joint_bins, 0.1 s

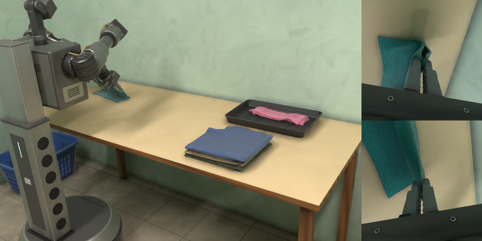R joints 106 -17 -122 101 -75 -21 -48, 530 8 66, 60 -13 -79, 77 -17 62, 5. L joints 102 40 -121 118 -45 -35 55, 580 234 67, 59 -13 -79, 77 -17 61, 6. Torso joints 642. Base. Camera -1057 -1583 797, 74 54 -39, 57 -82 -6

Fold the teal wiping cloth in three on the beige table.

127 127 128 128 128 128 129 16 126 130 128 130 131 124 126 12 128 128 128 128
